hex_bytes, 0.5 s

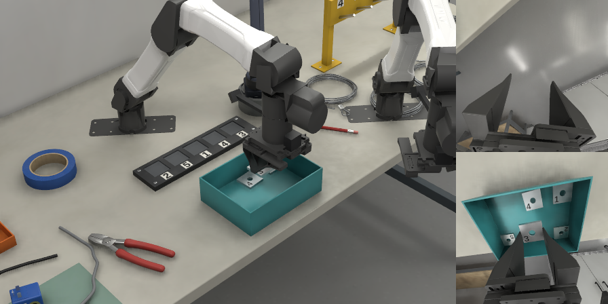R 35 923 1202, 0 100 1, 72 -1 69, 39. L 352 900 1150, 0 100 7, 100 0 -2, 75. Camera 1003, -2 60 80, 100 3 0

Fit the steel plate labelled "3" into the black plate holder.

CF7AFD7AC8148388289D0800800800800800800000
